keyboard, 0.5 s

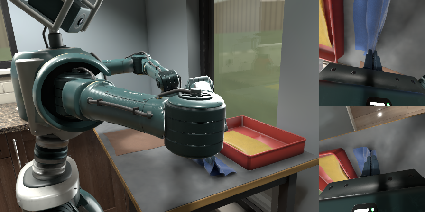R 123 346 657, 13 99 6, -90 14 -40, 2. L 47 347 825, 14 99 7, -90 15 -40, 2. Base. Camera 406, -2 27 96, 100 6 0

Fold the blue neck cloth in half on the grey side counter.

R> a28 f25 s13 x2 L> a28 f25 s12 x2
